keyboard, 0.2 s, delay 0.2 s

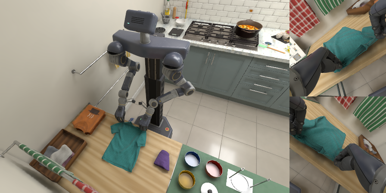R -252 1083 685, 0 98 -19, -30 -18 -94, 0, tips 14 43 124, 21 49 125, 2 51 127, -13 47 121, -28 49 109. L -87 1082 610, -16 98 -12, 51 18 84, 0, tips 16 -41 126, 21 -54 127, 2 -48 126, -13 -47 122, -28 -49 109. Base. Camera 1899, -4 75 66, 100 6 0

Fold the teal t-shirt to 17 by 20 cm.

R> d2 f3 w4 i1 L> d4 f3 w6 i1
